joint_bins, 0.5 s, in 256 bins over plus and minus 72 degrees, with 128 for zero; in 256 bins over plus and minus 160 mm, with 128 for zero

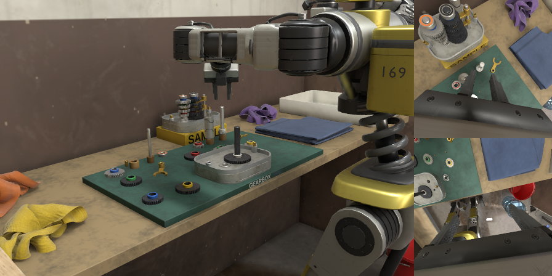R joints 122 72 -86 129 -59 110 -117, 280 -270 1139, 0 0 -100, 0 -100 0, 110. L joints 90 4 -93 67 -97 59 17, 563 -103 987, 33 -37 -87, -75 -66 0, 32. Torso joints 426. Base. Camera -356 856 1228, 69 -66 -28, -70 -72 -3

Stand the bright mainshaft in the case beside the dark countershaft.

128 128 128 128 128 128 128 255 123 115 131 101 134 127 107 74 128 128 128 128
